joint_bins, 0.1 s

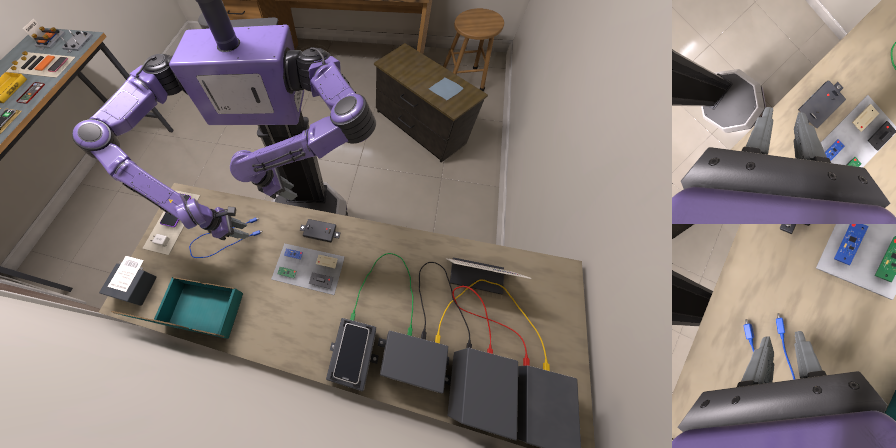R joints 92 30 62 95 99 57 -79, 451 -28 904, -17 39 -91, 91 41 0, 32. L joints 105 33 65 122 64 113 163, 338 151 996, -18 38 -91, 90 44 0, 32. Torso joints 834. Base. Camera 874 450 1851, -44 -14 -89, -9 99 -10

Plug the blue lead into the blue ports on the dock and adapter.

124 125 127 126 126 124 130 86 128 128 128 128 128 128 128 86 128 128 128 128
